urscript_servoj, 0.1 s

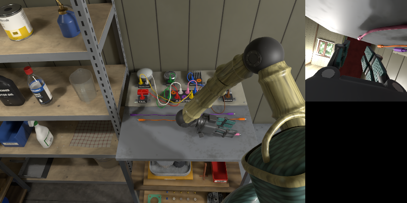R joints 130 -8 30 110 -52 -99 -6, 563 -129 873, -25 -92 -31, 97 -26 -1, 45. Torso joints 509. Base. Camera -71 274 1845, 68 -5 -73, -17 -98 -9
servoj([2.2611, -0.1477, 0.5196, 1.9118, -0.9102, -1.7238, -0.1067])
rq_move(152)
set_torso([0.509])
set_base([0.000, 0.000, 0.0000])

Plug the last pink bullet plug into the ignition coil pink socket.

servoj([2.2565, -0.1449, 0.5092, 1.9248, -0.9252, -1.7079, -0.1029])
rq_move(204)
set_base([0.000, 0.000, -0.0002])
